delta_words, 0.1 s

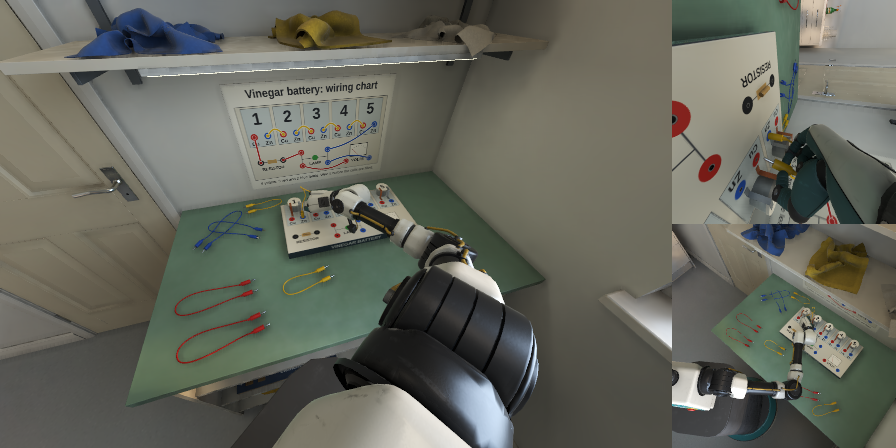R -74 572 660, -21 62 76, -96 -1 -27, 2, tips 18 34 106, 18 57 108, 7 45 62, -10 43 55, -22 42 51. Base. Head -50 45. Camera 1503, 0 71 70, 100 -1 0

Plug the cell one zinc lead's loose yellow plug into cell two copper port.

R left 1 down 10 tipaway 0 close 2t501505498i501493496m500500500r500500500l500500501 B500500500
